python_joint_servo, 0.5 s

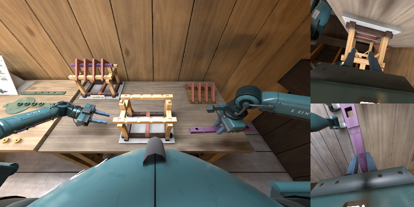R joints 91 73 -108 126 -101 76 -37, 344 -295 178, 1 0 -100, 100 4 1, 24. L joints 55 63 -87 72 -23 69 64, 433 275 132, 0 -91 -41, 100 0 0, 38. Torso joints 474. Base. Head 0 48. Camera 108 0 620, 67 0 -74, 0 -100 0
right.servo_j([1.582, 1.271, -1.889, 2.204, -1.760, 1.321, -0.653])
right.gripper.move(0.024)
left.servo_j([0.955, 1.094, -1.518, 1.262, -0.402, 1.196, 1.108])
left.gripper.move(0.038)
torso.move(0.474)
base.move(0.000, 0.000, 0.000)
head.move(-0.001, 0.839)

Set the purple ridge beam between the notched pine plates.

right.servo_j([1.757, 0.982, -1.774, 2.170, -1.520, 1.475, -0.417])
right.gripper.move(0.000)
left.servo_j([0.984, 1.098, -1.558, 1.266, -0.382, 1.191, 1.099])
torso.move(0.472)
